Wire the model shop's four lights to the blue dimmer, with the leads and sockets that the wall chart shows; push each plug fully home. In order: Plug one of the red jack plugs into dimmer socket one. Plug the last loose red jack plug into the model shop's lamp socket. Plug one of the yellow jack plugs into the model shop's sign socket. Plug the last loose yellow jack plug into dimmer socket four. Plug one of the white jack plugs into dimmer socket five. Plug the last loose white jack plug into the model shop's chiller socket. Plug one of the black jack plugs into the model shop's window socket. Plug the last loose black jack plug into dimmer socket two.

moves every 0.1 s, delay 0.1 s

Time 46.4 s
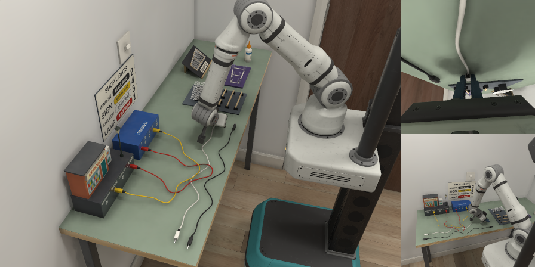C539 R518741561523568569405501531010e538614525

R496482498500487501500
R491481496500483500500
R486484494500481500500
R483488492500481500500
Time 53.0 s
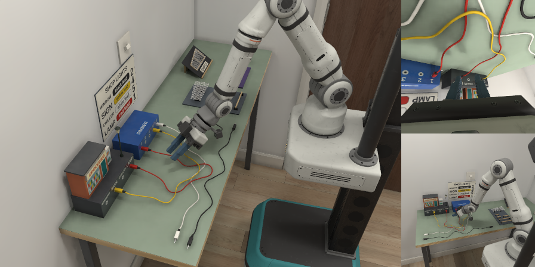C539 R477725492434568468543499410029e554601520

R506501451499481500500
R506502451499482501500
R506502451499482501500
R506501451499482500500
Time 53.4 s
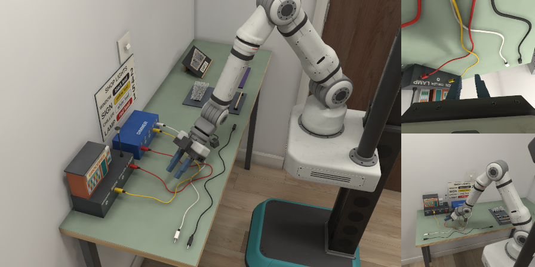C539 R480725469446567449568499427029e553604514

R506501452499481500500
R506503452499481501500
R506505453499482501500
R506510455499482501500
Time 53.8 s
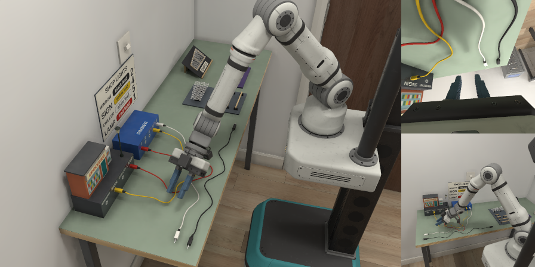C539 R483726448462566435586499448029e550608507

R506515459499483500500
R505517469499486500500
R504514480500490501500
R502507491500495501500
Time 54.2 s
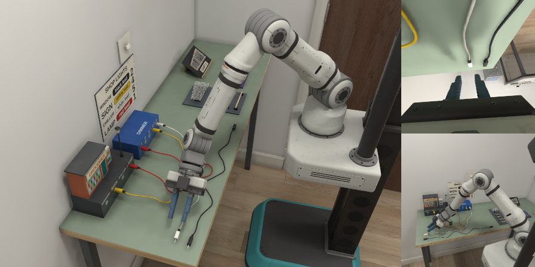C539 R486732430478565427596499471029e544617499

R501502497
hold
hold
R499505498
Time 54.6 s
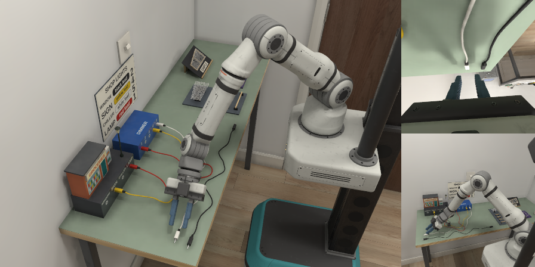C539 R486734428481565427597500475029e543619497

R499511496500501500500
R499514495
R499513497500501500500
R499511499
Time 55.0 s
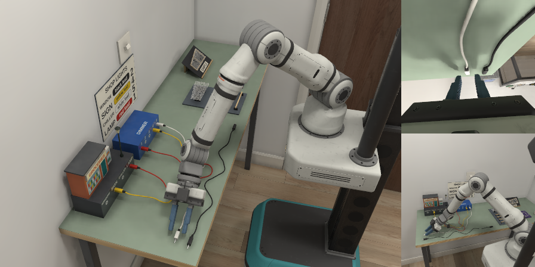C539 R486739426481565427597500474029e542622495

R500508500
R500504500
hold
hold
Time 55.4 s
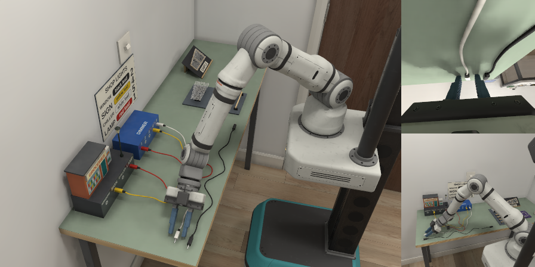C539 R486742426480565427596500474029e540624494

R500500500500500500471
hold
hold
hold
hold
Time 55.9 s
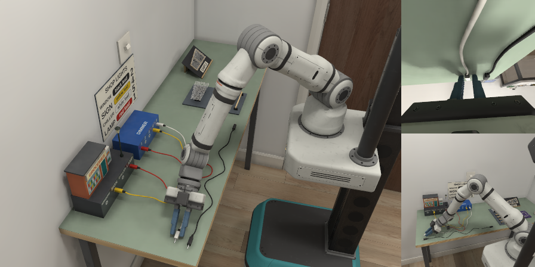C539 R486742426480565427596500474013e540624494

hold
hold
hold
R500492501500503500500
R500483501500508500500
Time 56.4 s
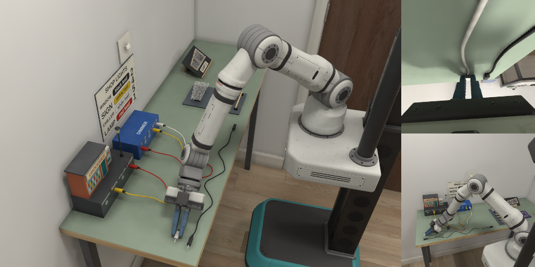C539 R486742426480565427596500473010e540624494

R499476502500513500500
R496474505500517500500
R493476511500519500500
R490481517500520500500
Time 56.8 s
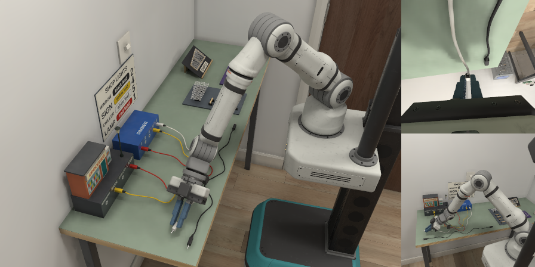C539 R484732428465565433589500454010e547617495

R486488521500520500500
R484494523500519500500
R484498525500519500500
R484500525501520500500
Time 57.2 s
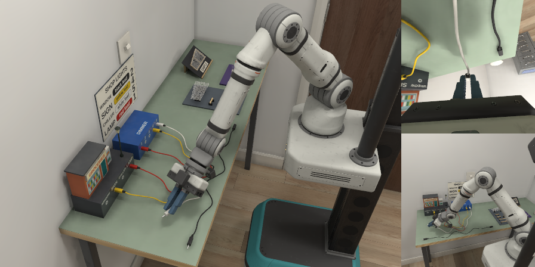C539 R478727437447565445572499430010e552611497

R484501525501520500500
R484501525500520500500
R484501525500520500500
R484501525500520500500
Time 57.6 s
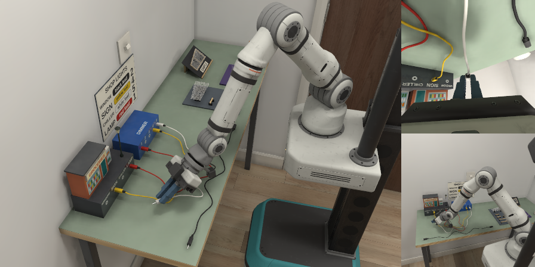C539 R471727448434565463548500412010e552610497

R484501525500520500500
R484500526500520501500
R484500525501520501500
R484502525501520500500
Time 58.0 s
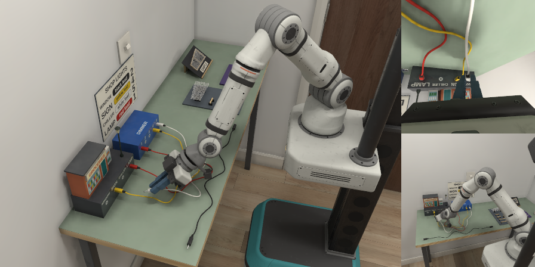C539 R464728459426565484521500402010e551612497

R483504524500520500500
R482505523500520500500
R481508519500519500500
R481511515500518500500
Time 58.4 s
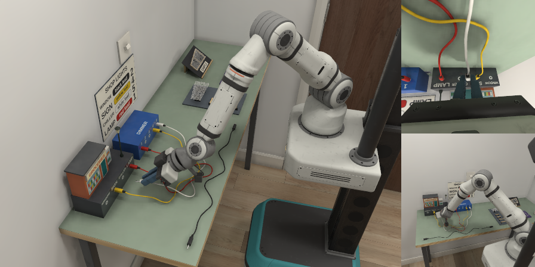C539 R456730469424565507491501400010e548615495

R484510511500515500500
R489507507500511500500
R494503503500506501500
hold
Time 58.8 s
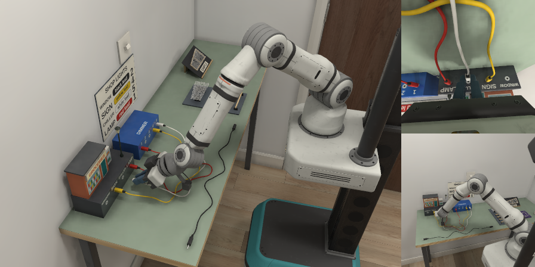C539 R450734473427565522472501404010e543622492

hold
hold
hold
R497499502500500499500
R493498504500500498500
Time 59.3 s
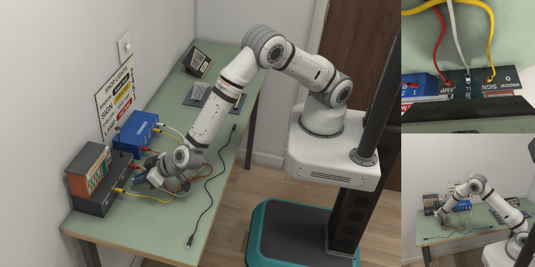C539 R450734473427565522471500404010e542623492

R491499504
R491500503
R492500502
R493500502
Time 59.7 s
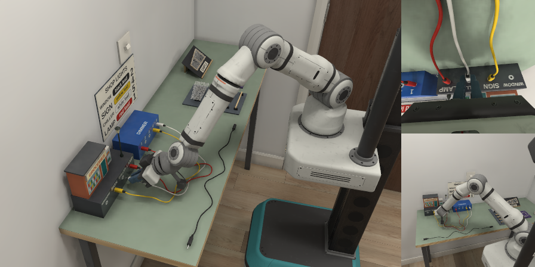C539 R446733474428566522471501404010e541624493

R492500503
R491500503
R489500504
R489500504
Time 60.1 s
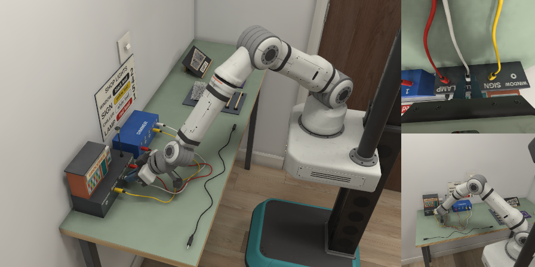C539 R443733475428566522472501404010e539625494

R490499503
hold
R498499501
R502499500
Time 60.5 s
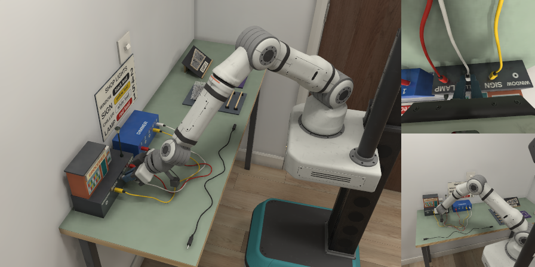C539 R442733476429567522471501404010e539626494

hold
hold
R502499500500500500514
R502499500500500500512
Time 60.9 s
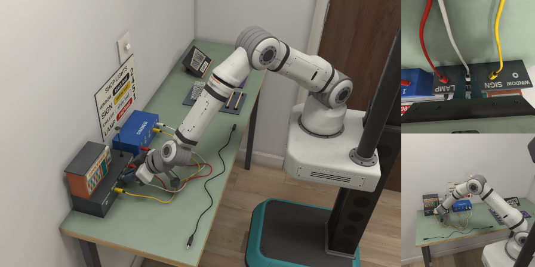C539 R442733476428566522472501404010e539626494

hold
hold
R501500499
hold
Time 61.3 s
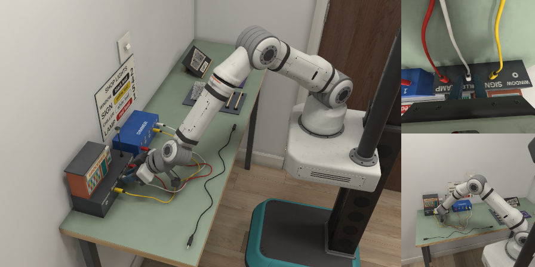C539 R442733476428566522472501404022e539626494

hold
hold
R505493498500497500500
R511487495500493500500
R518483490499488500500
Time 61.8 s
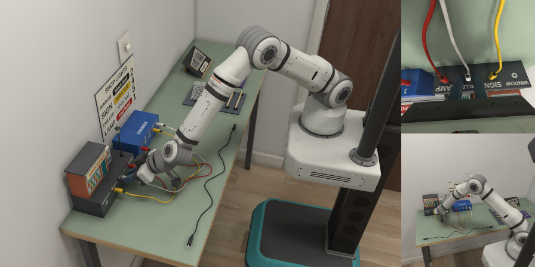C539 R443733475428566521473501404022e540624495

R521483486500484500500
R523487482500482500500
R524492480500481500503
R523496478500481500500
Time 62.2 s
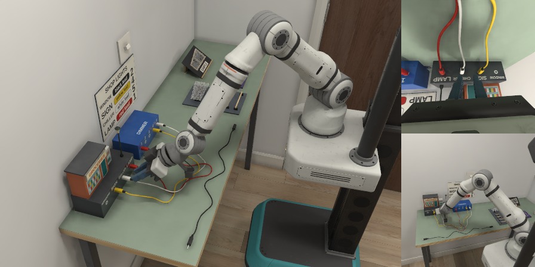C539 R452726469425566504495500400022e547615497

R523498476499481500505
R523500475499481500500
R522500475500481500503
R522500475500481500500
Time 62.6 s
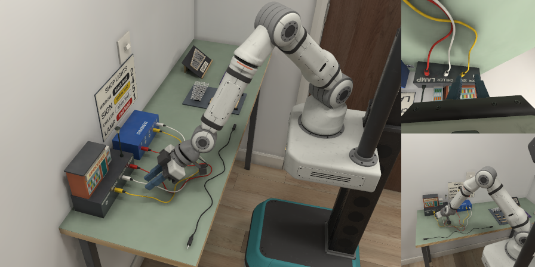C539 R462725459427566482523500403027e551610499

R522500475500481500500
R522500475500481501500
R522501475499481501500
R523502475499480500500
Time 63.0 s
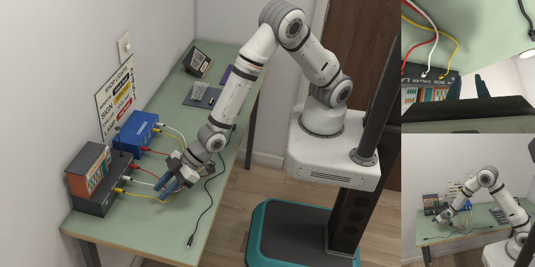C539 R470725450433566465546500411030e554609498

R523502475500480500500
R523502475500481500500
R523504475500481500500
R522506476499481500500
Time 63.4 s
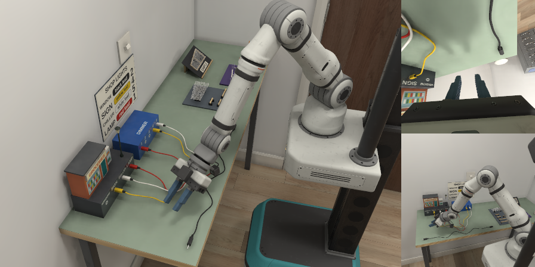C539 R482726438447565445572500430030e554609498

R521508476499481500500
R521512478500481500500
R519515481500482500500
R515514486499485500500
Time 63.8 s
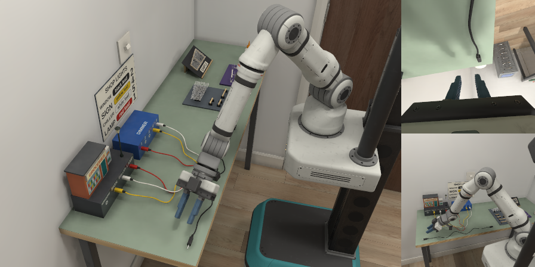C539 R491730428465565433588500453030e552612495

R510511490499489500500
R505505495
R502501499500498500500
hold
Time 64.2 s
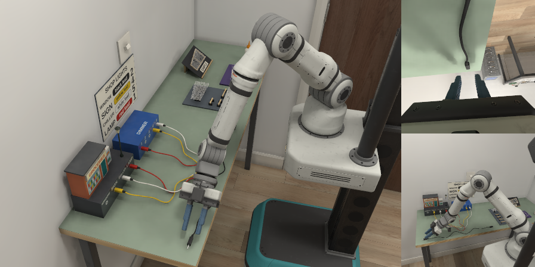C539 R496734423476564427595499468030e549616493

hold
R499505497
R498511495500499500500
R498514495
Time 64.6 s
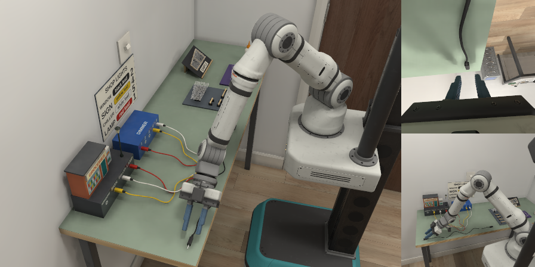C539 R496735423476564427595499469030e548617492

R499514497
R500511498
R500508499
R500504500
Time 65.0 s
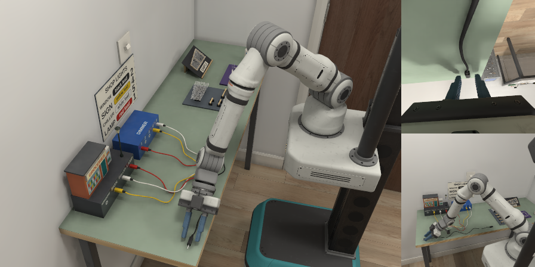C539 R495741421477564427595499469030e546621490

hold
hold
R500500500500500500470
hold
hold
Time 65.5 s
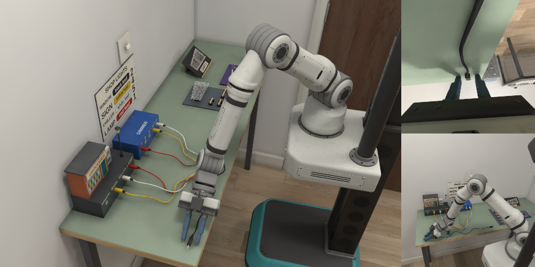C539 R495742421477564427595499469030e545622490

hold
hold
hold
hold
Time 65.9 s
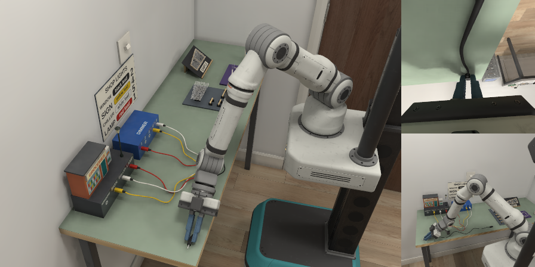C539 R495742421477564427595499469010e545622490

hold
R499492501500503500500
R498485501500507500500
R494480503500512500500
R489480506500517500500
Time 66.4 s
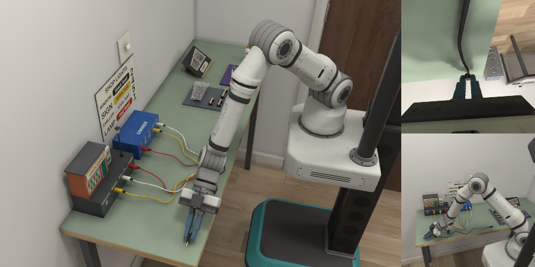C539 R495739421474564428594499465010e547619490

R483484509500519501500
R479489510501519500500
R476495511501519500500
R476498512500519500500
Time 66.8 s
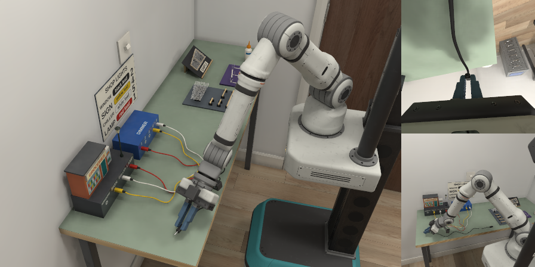C539 R486732425453565439579499439010e552614491

R476500512500519500500
R475501512500520500500
R475501512500520501500
R476501512500519501500
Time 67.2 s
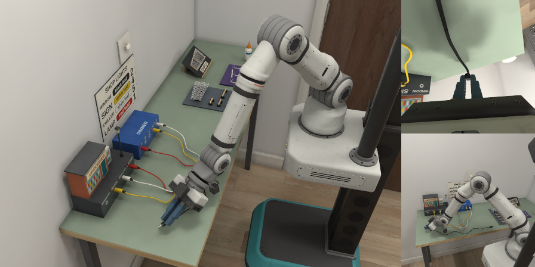C539 R476732430438565455558499419010e552615489

R476500512500519500500
R476500512500519500500
R476500512500520500500
R476501513501520500500
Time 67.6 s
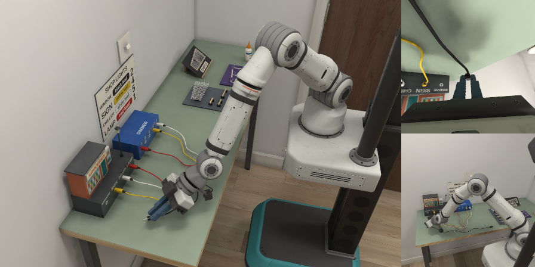C539 R465732435428564474533500406010e551619486

R476501513501519500500
R476501512500519500500
R476501512500520500500
R476501512500520500500
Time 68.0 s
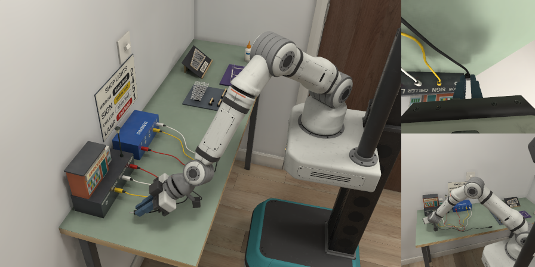C539 R454732441424564496505500400010e548624483

R477502511500519501500
R478502510500517501500
R482502508500514500500
R487501505500510500500
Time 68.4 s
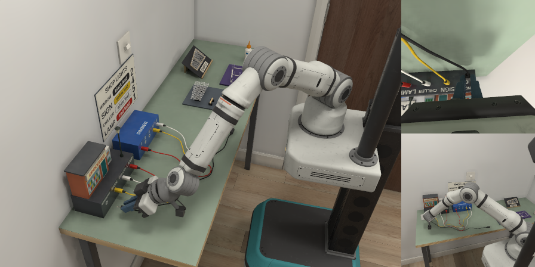C539 R444733445425564517478501402010e543633480

R494500502500506500500
hold
R500500500
hold
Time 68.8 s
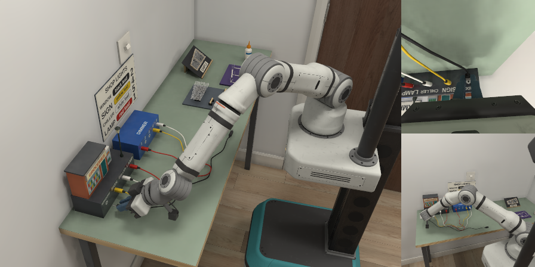C539 R442734446427564523471501404010e541637479

hold
hold
R497498502
R492497504
R491498504500500499500
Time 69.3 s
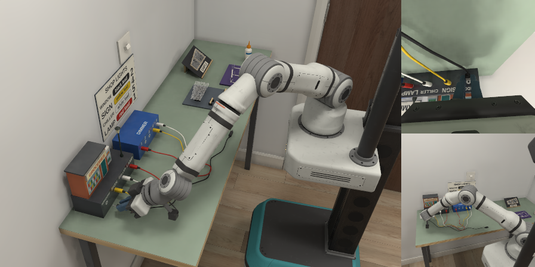C539 R442734446427564523471501404010e541638479

R492500503
R492500502
R492500502
R491499503
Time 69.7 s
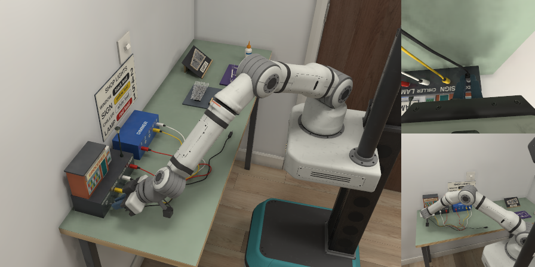C539 R438733448427565523471501404010e539639480

R491499503
R489499503
R489499503
R491499503
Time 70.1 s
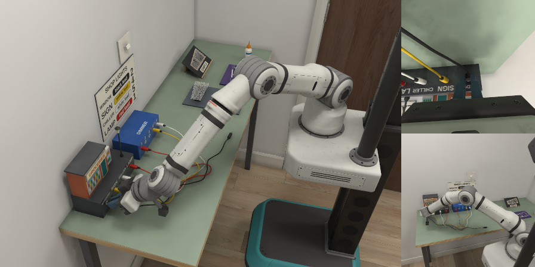C539 R435733448428565523471501404010e538641481

hold
R499499501
R502499500
R503499499
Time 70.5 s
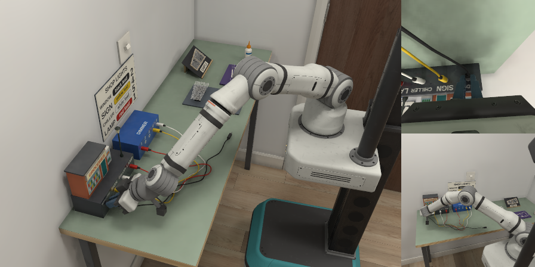C539 R434733449428566523471501404010e537641481

hold
hold
R503499499500500500514
R503499499500500500512
hold
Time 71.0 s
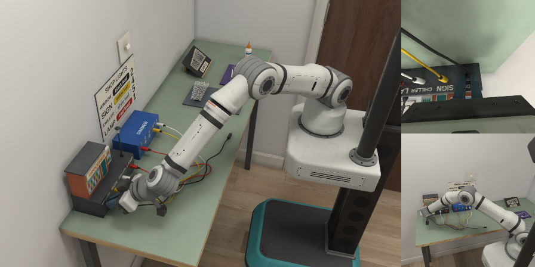C539 R434733449427565523471501404010e537641481

hold
hold
hold
hold
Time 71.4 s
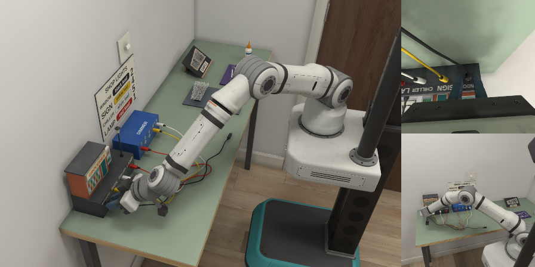C539 R434733449427565523471501404022e538641481

hold
R508492500500502500500
R518483501499506500500
R530478509499512500500
R537482520500517499500
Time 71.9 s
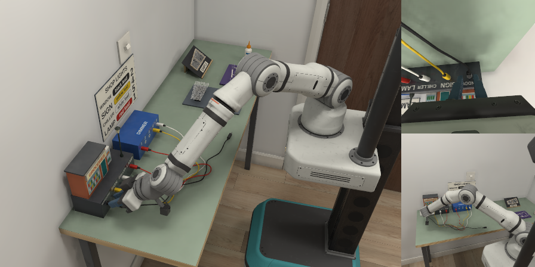C539 R438730449428565525467500405022e540637481

R539490530500519499500
R538496536500519500500
R537499540500520500500
R537500540499520499504
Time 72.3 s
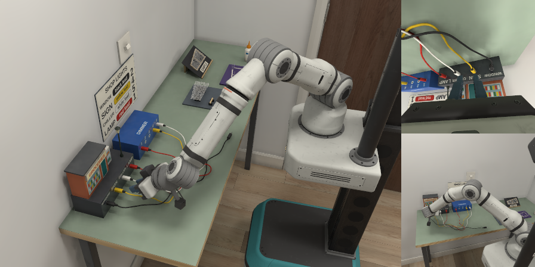C539 R454725460437565542444500417022e546627482

R537500540499520499500
R537500540500521499507
R537501540500521499500
R537501540500520499500
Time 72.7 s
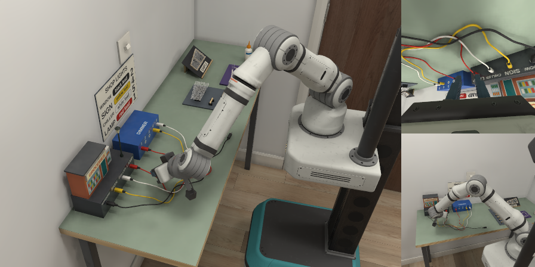C539 R468724475450566556425499434029e550620486

R537500540500520499500
R537500539500520499500
R537502539500520499500
R537502539499520500500
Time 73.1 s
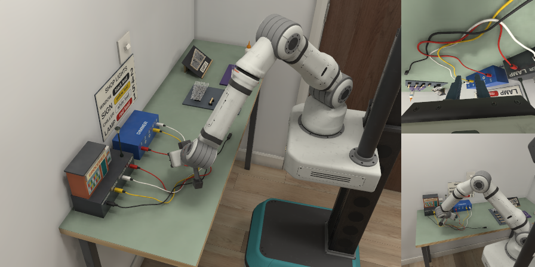C539 R485725494471567569408499461029e551615491

R538502539499521500500
R538501539500521499500
R537502539500520499500
R537502539499520499500
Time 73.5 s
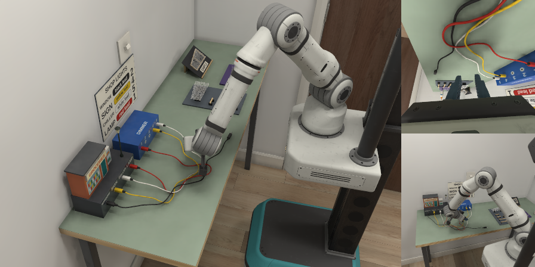C539 R501725511492567574401499490029e552610498

R537502538499520499500
R536504537500520500500
R535510535500519500500
R532515532500518499500
